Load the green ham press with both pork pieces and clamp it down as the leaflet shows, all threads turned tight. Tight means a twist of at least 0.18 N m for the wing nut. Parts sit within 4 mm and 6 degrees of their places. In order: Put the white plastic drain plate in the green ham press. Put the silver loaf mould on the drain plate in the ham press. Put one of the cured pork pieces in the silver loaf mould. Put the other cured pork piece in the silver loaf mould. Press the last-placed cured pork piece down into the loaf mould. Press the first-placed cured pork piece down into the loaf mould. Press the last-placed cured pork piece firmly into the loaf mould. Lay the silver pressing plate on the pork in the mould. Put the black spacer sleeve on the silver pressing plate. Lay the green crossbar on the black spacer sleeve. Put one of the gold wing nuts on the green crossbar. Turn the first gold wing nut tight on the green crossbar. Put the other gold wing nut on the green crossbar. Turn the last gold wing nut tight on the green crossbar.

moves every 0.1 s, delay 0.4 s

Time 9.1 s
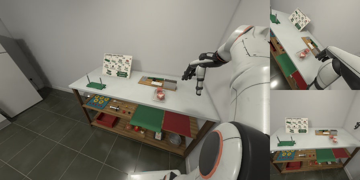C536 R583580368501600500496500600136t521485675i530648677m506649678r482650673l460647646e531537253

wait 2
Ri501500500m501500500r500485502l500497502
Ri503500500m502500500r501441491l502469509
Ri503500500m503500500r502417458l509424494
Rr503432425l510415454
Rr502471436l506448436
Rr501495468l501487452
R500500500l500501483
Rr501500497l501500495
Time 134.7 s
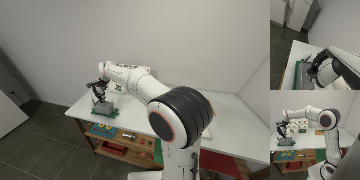C536 R434618384501600500428501570031t521540676i533593678m508593677r486561579l469560572e519542279

hold
R502498499
R503498499
R503499499
hold
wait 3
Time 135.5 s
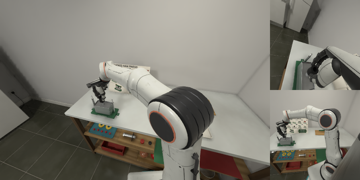C536 R434618384500600500428500570031t521540676i533593678m508593677r486561579l469560572e519541279

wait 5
R502500498
R502502497
R501504498
R501505499
R501505499
R501504499
R501505499
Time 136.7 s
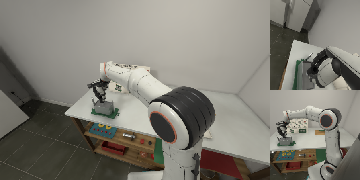C536 R435619384500600500428500570031t521540676i533593678m508593677r486561579l469560572e519541279

R501505499
R501504500500500500500
R501504500
R501504499
R501505499
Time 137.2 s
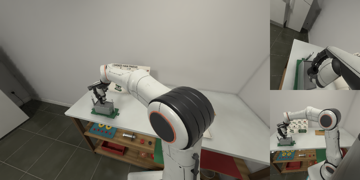C536 R435622383500600500428500570031t521540676i533593678m508593677r486561579l469560572e519541279

R501505499
R502505499
R502504499
R501504499
R501505499
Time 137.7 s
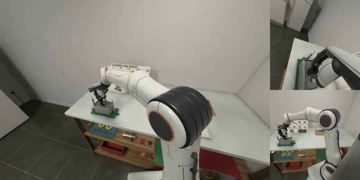C536 R435625383500600500428500570031t521540676i533593678m508593677r486561579l469560572e519542280

R501499499
hold
hold
hold
hold
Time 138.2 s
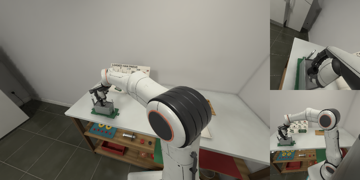C536 R435628384500600500428500570031t521540676i533593677m508592677r486561579l469560572e519542280

hold
Rt500509498i500495499m500496499
Rt500503500i500499500m500499500
Rt500499500i500501500m500501500
Rt500499500i500501500m500501500
Rt500498500i500502500m500502500
Rt500498500i500503500m500502500
Rt500496500i499504500m500504500
Rt500496500i500503500r500499502l500499502
Ri500502500m500503500r500498506l500498505
Rr500498505l501497508
R501497499t500499500i500501500r500498509l501498505
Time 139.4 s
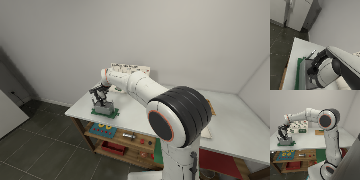C536 R435627383500600500428500570037t521537676i534596678m508596677r486561579l469560572e519542280

R501491499
R502484500r500499507l500500502
R507474503501501499500m500501500r500500503l500500502
R515468507502503498500r500500503l500500502
R528467512503505497500l501500502
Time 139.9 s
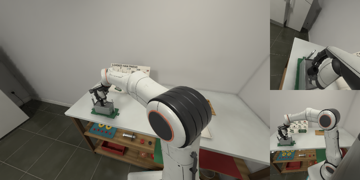C536 R435627383500600500428500570044t521534676i534599678m508599677r486558588l469556579e519542280

R539475515502507496500l501500502
R548487517502509497500l500500502
R555498517502510498500l500499502
R559506516501511499500
R561510516500512499500
